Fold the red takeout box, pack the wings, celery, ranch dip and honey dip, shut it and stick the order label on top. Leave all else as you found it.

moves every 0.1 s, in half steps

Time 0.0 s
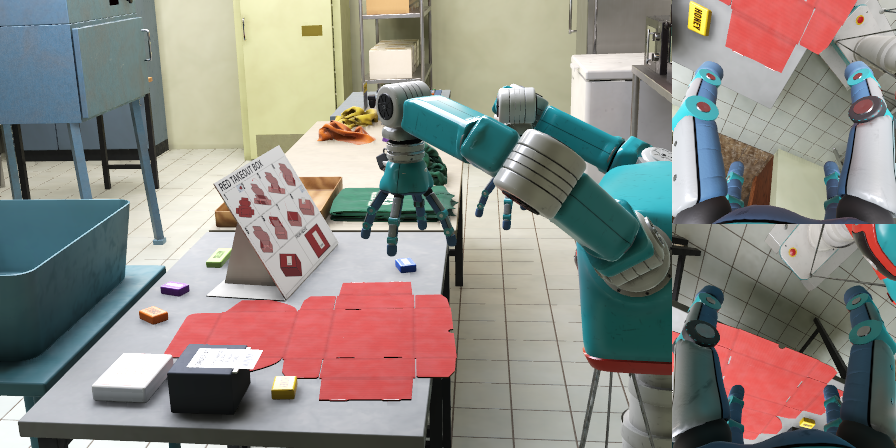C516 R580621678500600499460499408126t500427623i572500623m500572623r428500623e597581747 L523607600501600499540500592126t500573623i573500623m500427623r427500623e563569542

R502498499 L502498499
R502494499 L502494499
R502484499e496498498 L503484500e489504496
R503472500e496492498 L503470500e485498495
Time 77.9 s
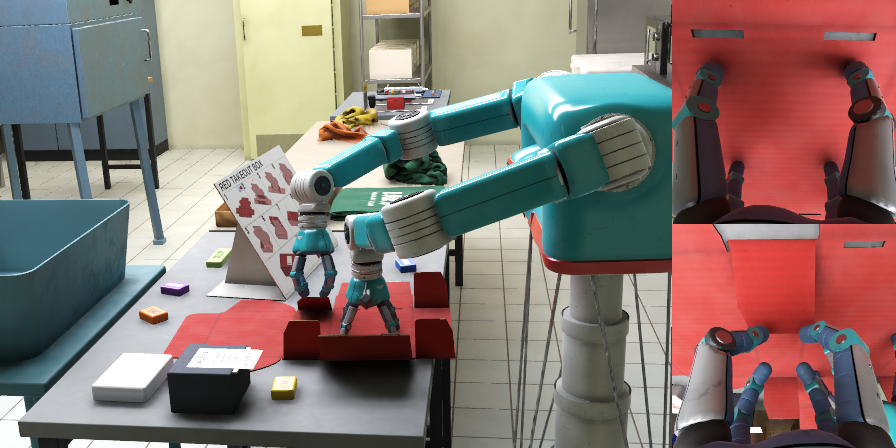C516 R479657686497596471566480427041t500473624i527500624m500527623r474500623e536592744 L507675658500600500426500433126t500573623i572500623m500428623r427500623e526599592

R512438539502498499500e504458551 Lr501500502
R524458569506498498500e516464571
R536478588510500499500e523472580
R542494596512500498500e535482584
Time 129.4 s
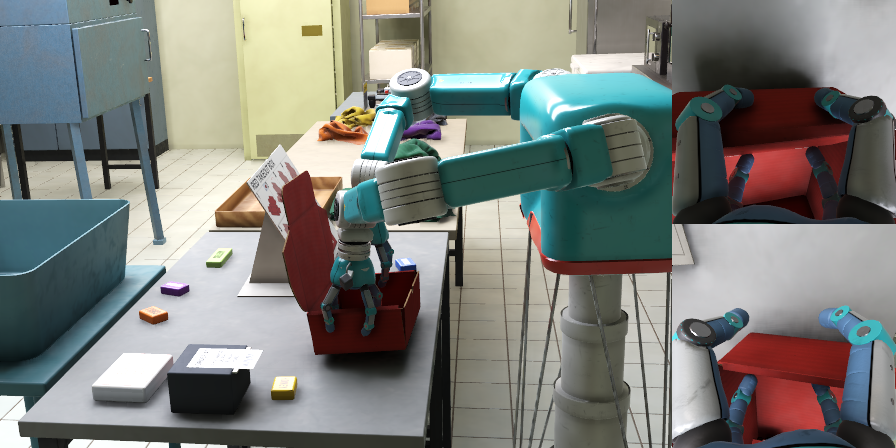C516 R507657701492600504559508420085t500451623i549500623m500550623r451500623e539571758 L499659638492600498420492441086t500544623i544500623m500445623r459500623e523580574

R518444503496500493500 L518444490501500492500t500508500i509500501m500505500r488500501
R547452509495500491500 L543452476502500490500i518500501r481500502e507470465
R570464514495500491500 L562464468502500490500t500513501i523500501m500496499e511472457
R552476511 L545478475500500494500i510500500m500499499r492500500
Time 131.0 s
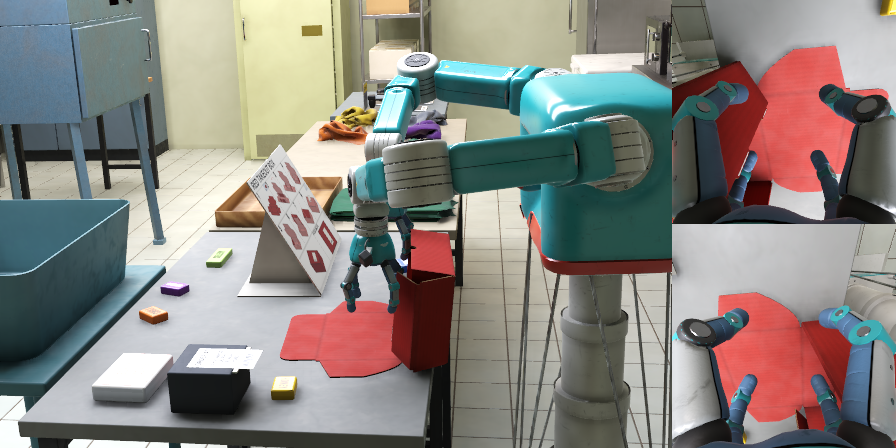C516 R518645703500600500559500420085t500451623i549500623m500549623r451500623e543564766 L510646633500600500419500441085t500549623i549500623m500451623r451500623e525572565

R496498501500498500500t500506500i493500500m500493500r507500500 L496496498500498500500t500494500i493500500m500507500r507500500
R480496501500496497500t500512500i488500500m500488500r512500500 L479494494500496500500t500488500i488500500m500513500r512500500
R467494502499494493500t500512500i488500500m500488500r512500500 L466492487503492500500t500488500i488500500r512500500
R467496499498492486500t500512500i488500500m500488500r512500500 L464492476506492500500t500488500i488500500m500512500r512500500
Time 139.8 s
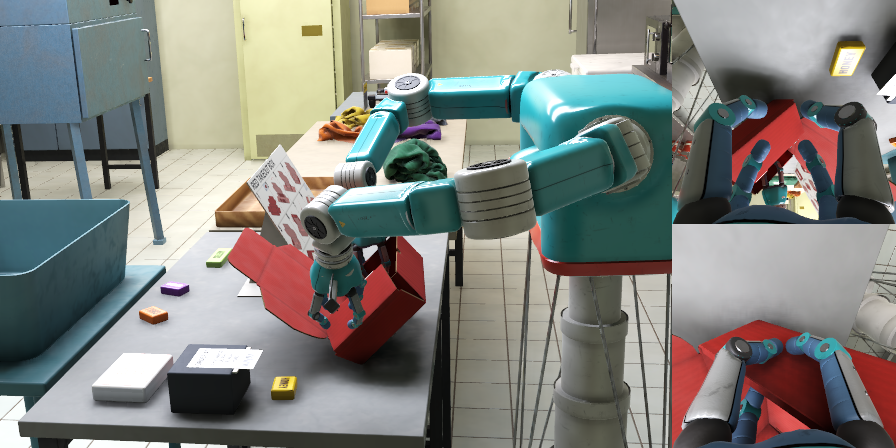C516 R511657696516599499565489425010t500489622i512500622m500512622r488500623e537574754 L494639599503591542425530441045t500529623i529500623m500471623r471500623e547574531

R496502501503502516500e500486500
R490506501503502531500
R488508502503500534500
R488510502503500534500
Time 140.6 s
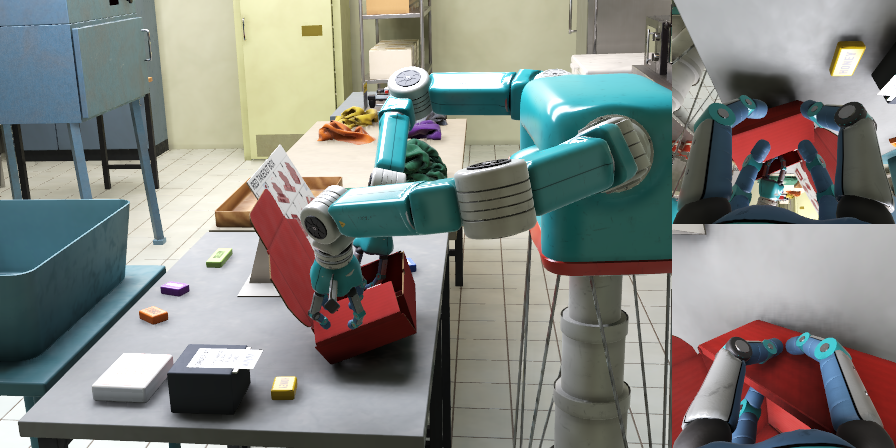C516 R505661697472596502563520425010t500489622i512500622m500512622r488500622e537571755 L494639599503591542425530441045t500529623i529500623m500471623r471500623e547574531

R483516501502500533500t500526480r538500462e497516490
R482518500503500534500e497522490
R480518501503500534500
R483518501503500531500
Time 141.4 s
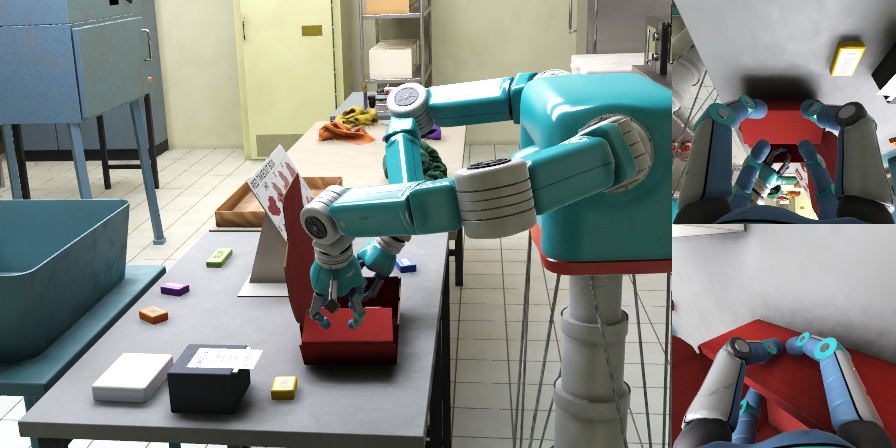C516 R499666697441581504553541426010t500489622i512500622m500512622r488500622e537580753 L494639599503591542425530441045t500529623i529500623m500471623r471500623e547574531

L500550568544500496500
L500572571549500495500
L501580562547500497500
L503588553546500498500e510610531
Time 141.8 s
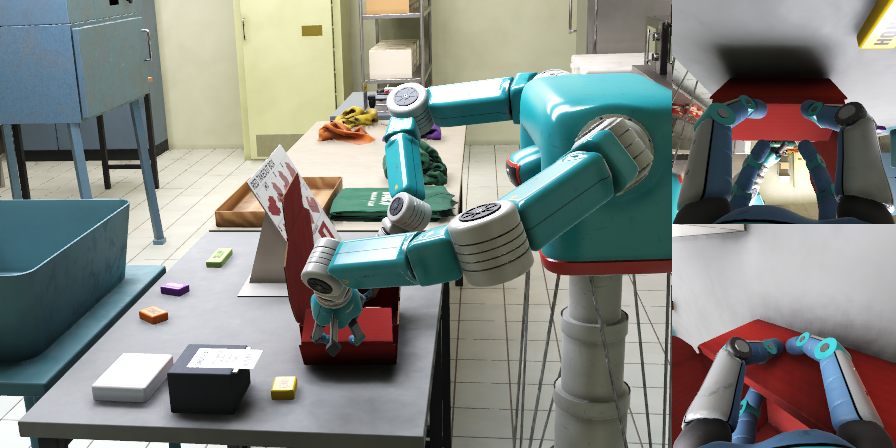C516 R498666697442581504553541426010t500489622i512500622m500512622r488500622e537580753 L495653614506571570426550455045t500529623i529500623m500471623r471500623e546593535

L505586540541500499500e514604535
L504554523526498499500
hold
Lr501500500
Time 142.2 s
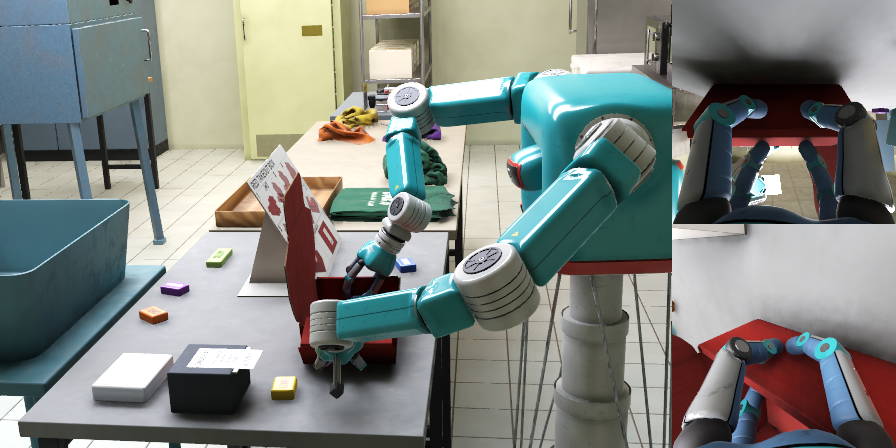C516 R499666698442581504552542426010t500489622i512500622m500512622r488500622e537580753 L494663619506555583427559466045t500529623i529500623m500471622r470500623e548607540

Lm500500502
L505510509
L506502519496502501500
Ri463501464r538501461 L506492532
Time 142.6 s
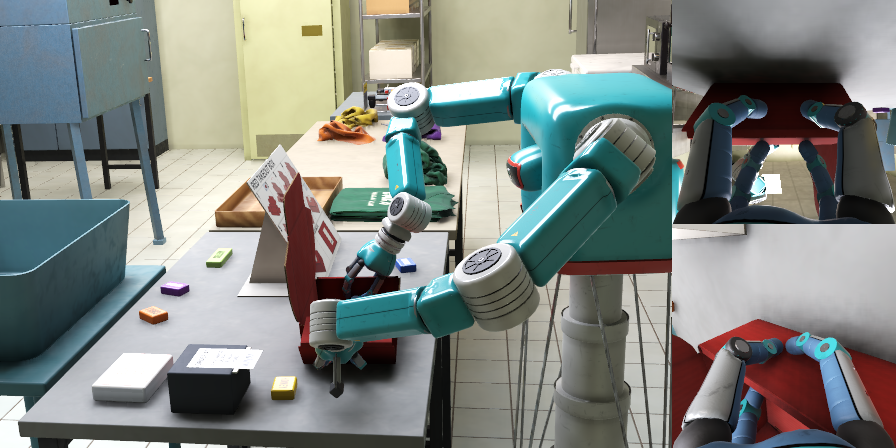C516 R499666698442581504552542426010t500489622i512500622m500512622r488500622e537580753 L495663620506554584427559467046t500529623i529500623m500470622r470500623e548607540

L508486538490500501500m500500503
L507480539484500500500m500501502r501500501
L504478536481500503500m500502501r501500501
L506480537481500503500i499500500
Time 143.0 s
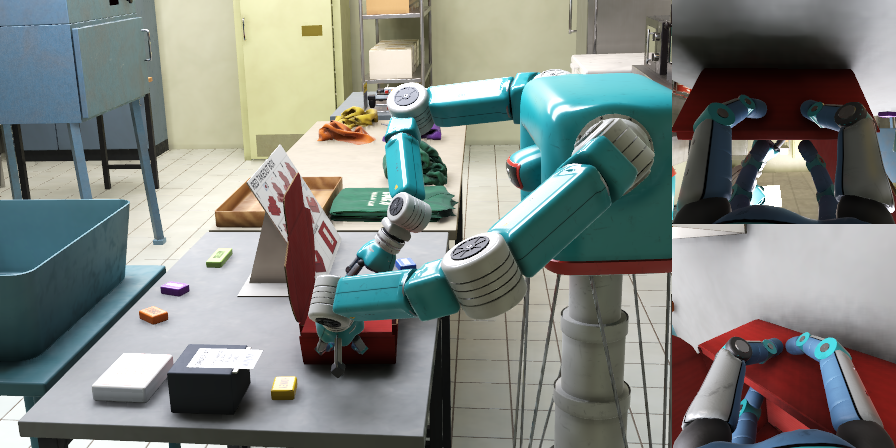C516 R498666698442581504553541426010t500489622i512500622m500512622r488500622e537580753 L495660628506562578427556462046t500529623i530500623m500470625r471500624e544602542

L506482537480500501500m500502499
L506486537480500501500m500501499e465456524
L504492526473502502500m500500499
L502498514467500502500r500500499
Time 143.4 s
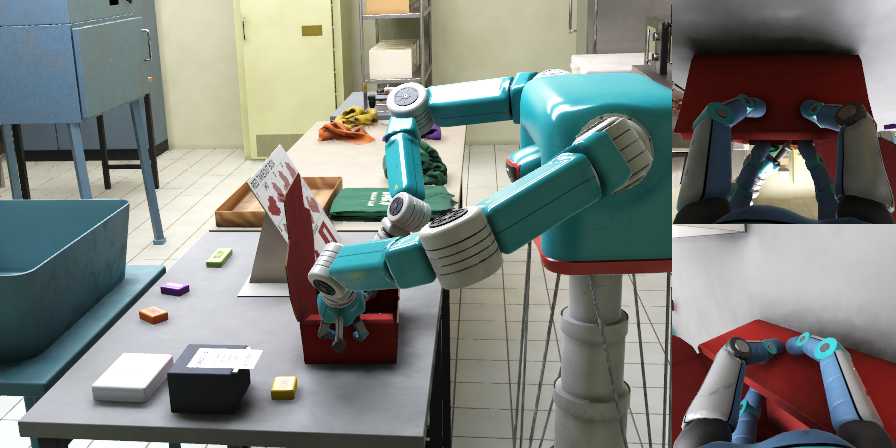C516 R498666698442581504553541426010t500489622i512500622m500512622r488500622e537580753 L496658634505572569426549454045t500529623i531500623m500472624r471500624e537593547

L503500510466500503500i497500500
L503500510466500503500
L502500509463500503500i496500499r499500500
L502502509463500503500i496500499
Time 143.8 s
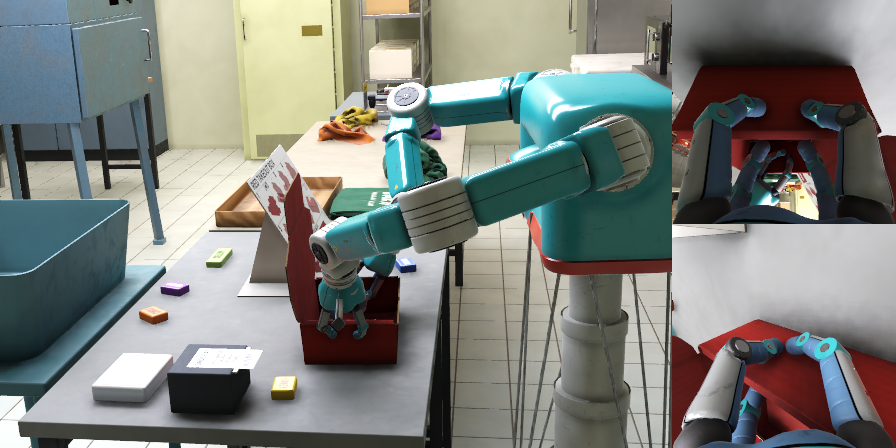C516 R498666698442581504553541426010t500489622i512500622m500512622r488500622e537580753 L496659636504589545425532442046t500530623i531500624m500471623r471500623e530584555

L502508509466500503500i496500499
L502516506466500503500i496500499
L502522506464500501500t500499499m500500499e478484564
L502526506466500503500
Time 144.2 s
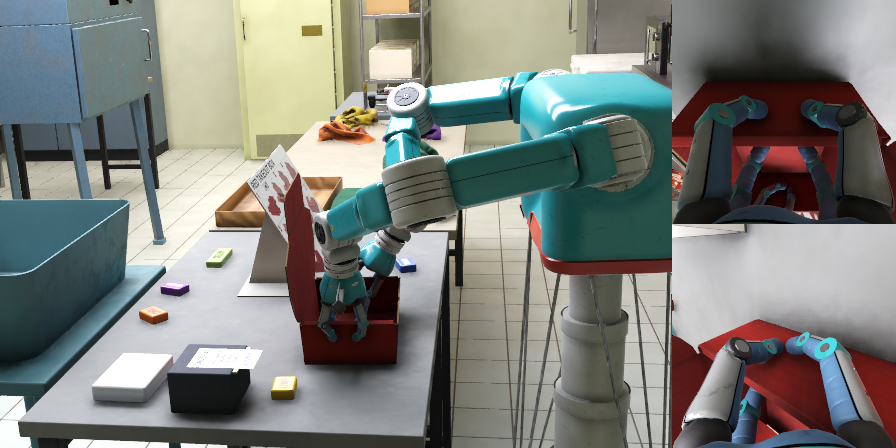C516 R498666698442581504553541426010t500489622i512500622m500512622r488500622e537580753 L496662636502598519424514436046t500530623i529500623m500470623r470500623e524579568

Rt500526481i463501463r538501460 L502530506469500503500
L504534505473500502500t500499500
L503522503483500501500r501500500
Lt500496499i493500498m500506498r507500498
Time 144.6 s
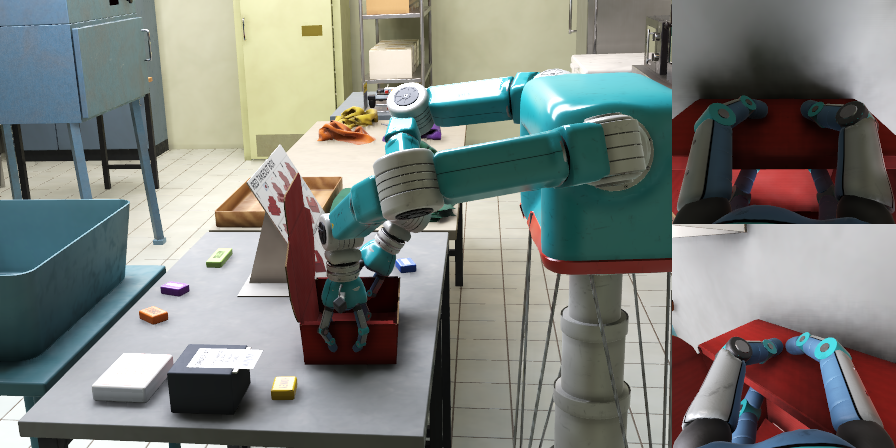C516 R498666698442581504553541426010t500489622i512500622m500512622r488500622e537580753 L496668637500600501424501435046t500529623i529500623m500470623r470500623e522580579

Lt500493498i488500497m500511497r512500497
hold
Li491500497m500504499r505500498
L503500503501500502500t500493497i487500495m500504499r505500498
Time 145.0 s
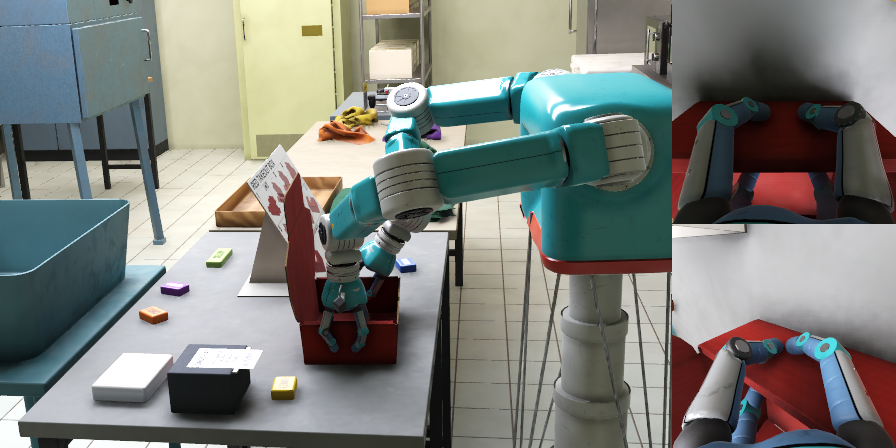C516 R498666698442581504553541426010t500489622i512500622m500512622r488500622e537580753 L496668636500600499424500435035t500526622i526500622m500478620r478500621e522580579

L503502503499500508500t500483492i473500486m501517492r518500491
L503502503497502515500t500474485i462501475m501530481r531501480
L502500506496502520500t500476485i464501474m501528480r529501479
Rt500526481i463501463r538501460 L502498509497502521500t500480488i467500475m500524482r525500481
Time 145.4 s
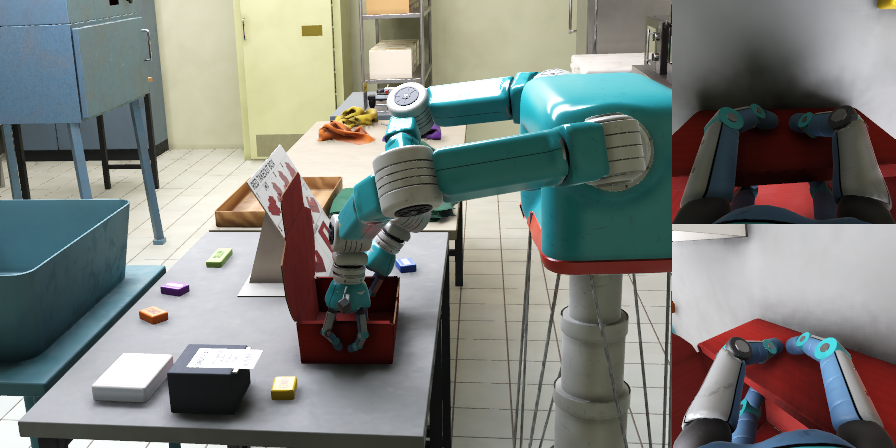C516 R498666698442581505552542426010t500489622i512500622m500512622r488500622e537580753 L496669635490599496424490436012t500515618i517500619m500490615r490500616e522578579

Ri463501463r538501460 L502498506497502521500i467500476m500524483
Ri463501463r538501460 L502500506498502520500
Ri463501463r538501460 L501502504497502521500t500479486
Ri463501463r538501460 L503502503497500521500i467500475m500523482
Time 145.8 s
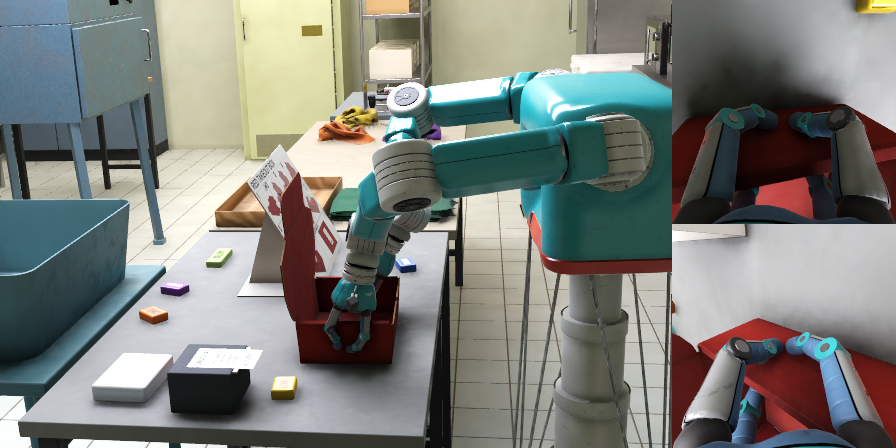C516 R498666698442581505552542425010t500489622i512500622m500512622r488500622e537580753 L495669636475597494426477437012t500516619i517500619m500491616r491500617e522577580

Ri463501463r538501460 L503502503497500521500
Ri463501463r538501460 L501504502495502522500
Ri463501463r538501460 L500506500495502522500
Ri463501463r538501460 L500504500497502521500e499506514
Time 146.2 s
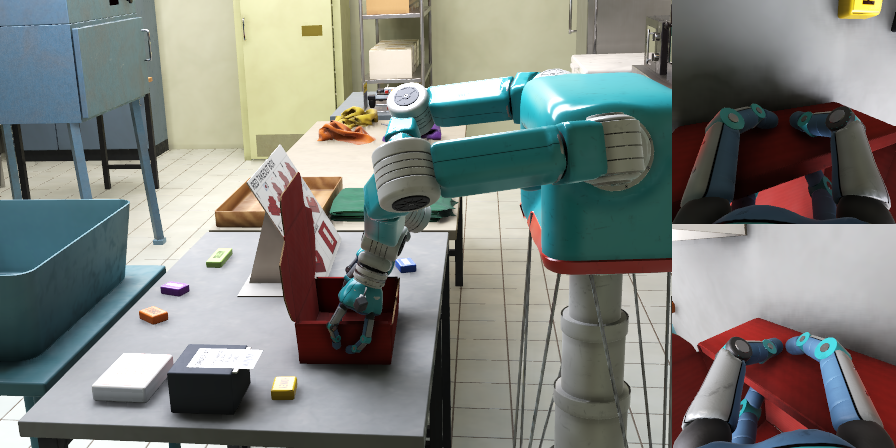C516 R498666698442581504552541425010t500489622i512500622m500512622r488500622e537580753 L495669635461592491429464439012t500517620i517500619m500491616r491500617e522577582

Ri463501463r538501460 L501504502
Ri463501463r538501460 L500504500500500506500
Ri463501463r538501460
Ri463501463r538501460
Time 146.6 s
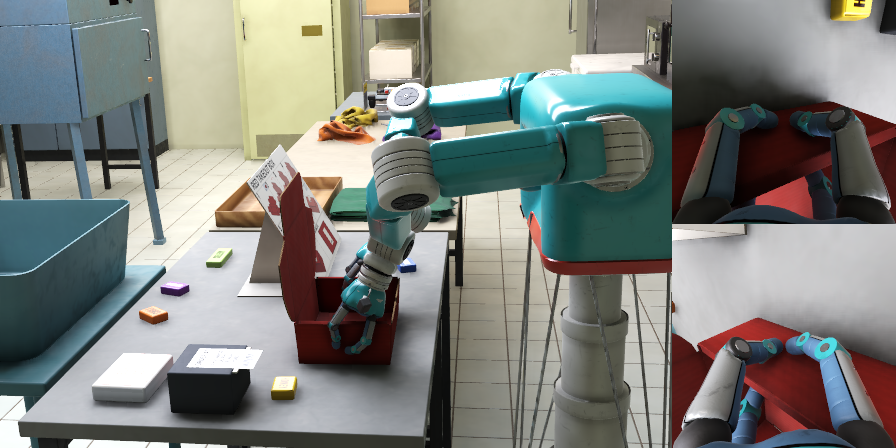C516 R498666698442581504552541425010t500489622i512500622m500512622r488500622e537580753 L495669635456589491431460440013t500517620i517500619m500491616r491500617e521577583

Ri463501463r538501460
Ri463501463r538501460
Ri463501463r538501460 Lt500480487i469500479m500521485r521500483
Ri463501463r538501460 L503508500t500484490i474500484m500516490r517500488
Ri463501463r538501460 L503512500t500487492i478500488m500512493r513500491
Ri463501463r538501460 L503520500t500489494i480500490m500510495r510500493
Ri463501463r538501460 L503528500t500490495i482500492m500508497r508500495
Ri463501463r538501460 L503532500t500491495i484500493m500506498r507500496
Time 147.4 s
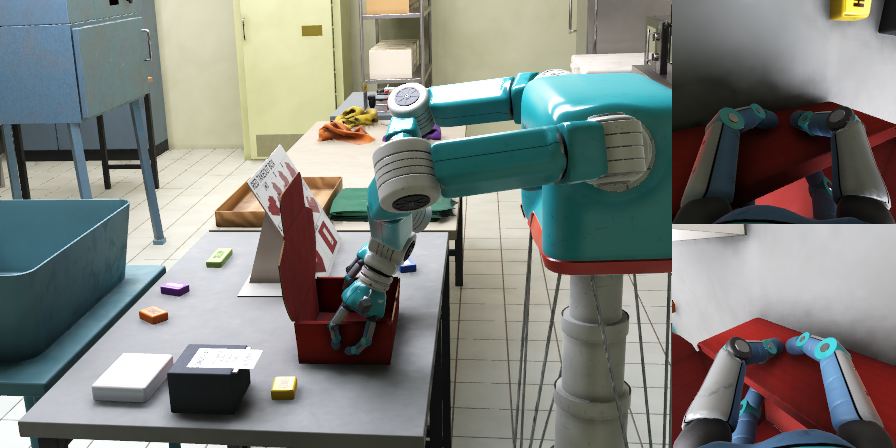C516 R498666698441581504552541425010t500489622i512500622m500512622r488500622e537580753 L495670635455589491432459440013t500517620i517500619m500491615r491500616e521577583

Ri463501463r538501460 L503534500t500492496i485500494m500505499r505500497
R500498494500498500500i463501463r538501460 Li486500494m500504499r505500498
Ri463501463r538501460 L503530500t500493497i487500495m500503500r504500499
Ri463501463r538501460
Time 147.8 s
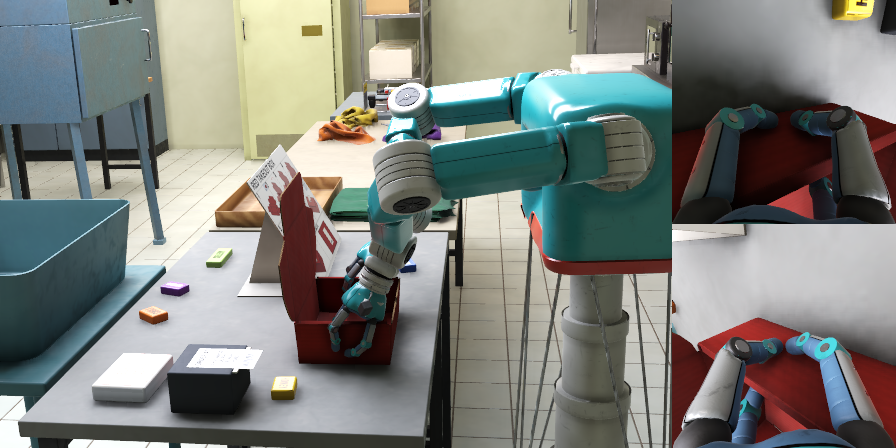C516 R498666698441581505551542425010t500489622i512500622m500512622r488500622e537580753 L495671635454589491432459440014t500517620i516500619m500490616r491500616e521578584

Ri463501463r538501460 Lr504500499
Ri463501463r538501460 Lt500495498i489500496m500502500r503500499
Ri463501463r538501460 Lt500496499i491500498m500500501r501500500
Ri463501463r538501460 Lt500497499i493500498m500499501r500500501
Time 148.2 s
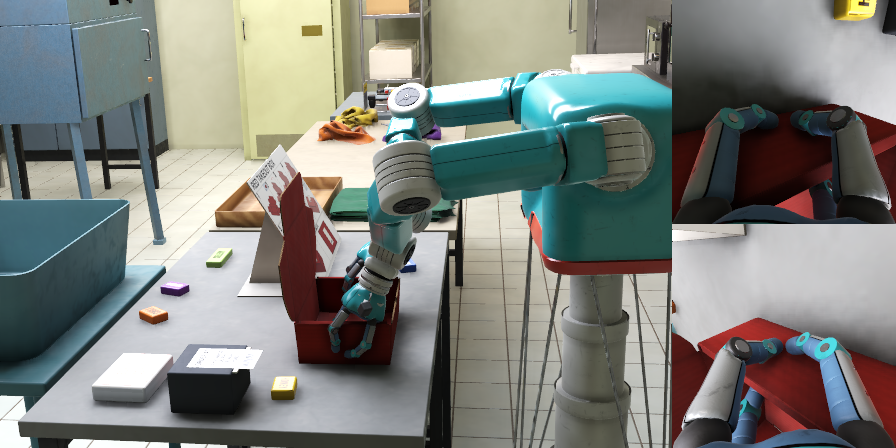C516 R498666698441581505551542425010t500489622i512500622m500512622r488500622e537580753 L495671635455589490432459440014t500518620i516500619m500490617r490500617e521579584

Ri463501463r538501460 L504526502t500498499i494500499m500498502r499500501
Rt500525482i463501463r538501460 L504526502r499500501
Ri463501463r538501460 L504528502t500499499i495500499m500498501r499500500
Ri463501463r538501460 L504528502t500499500r498500501
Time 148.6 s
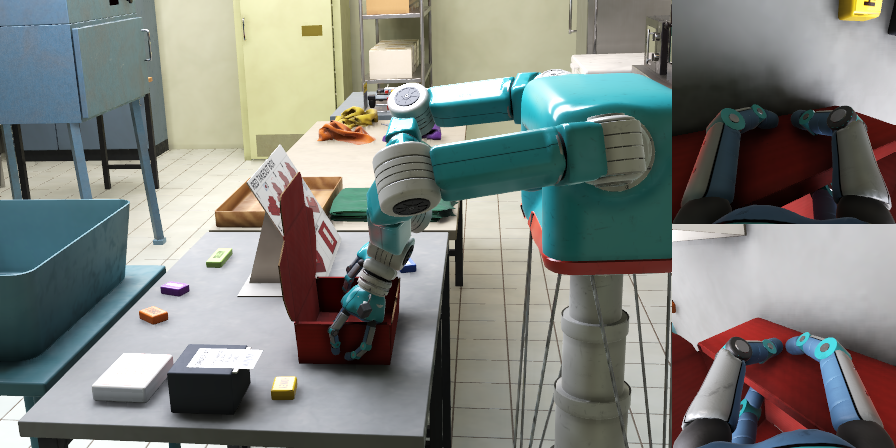C516 R499666698441581505552542425010t500489622i512500622m500512622r488500622e537580753 L495672635457589489432459439017t500518620i516500620m500488618r489500618e522579584

R499500496i463501463r538501460 Li495500499
Ri463501463r538501460 L503526500503502503500i496500499m500499501
Ri463501463r538501460
Ri463501463r538501460
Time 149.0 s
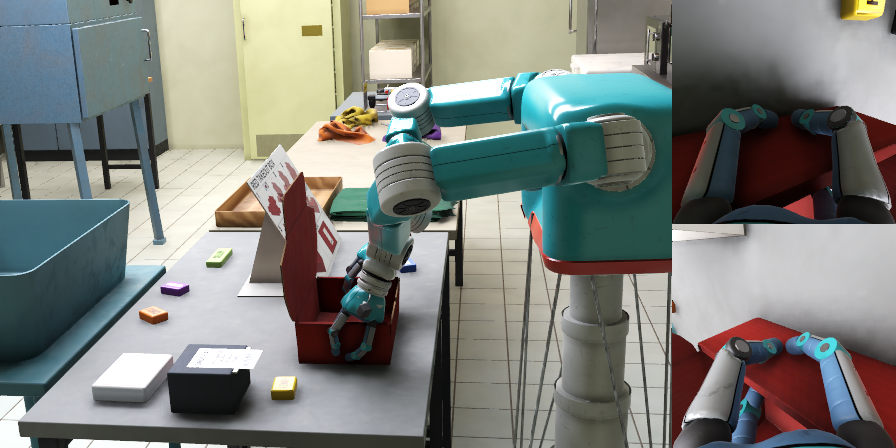C516 R499666698441581505552542425010t500489622i512500622m500512622r488500622e537580753 L495673635457590489431460440018t500519621i516500620m500487619r488500619e521579585

Ri463501463r538501460 L501526502t500497499i494500498m500501499r501500499
Ri463501463r538501460 L501528502m500502499r502500499
Ri463501463m500462464r538501460 L503532500t500497498i493500497
Ri463501463r538501460 L503534500m500502499r502500499
Ri463501463r538501460 L503538500
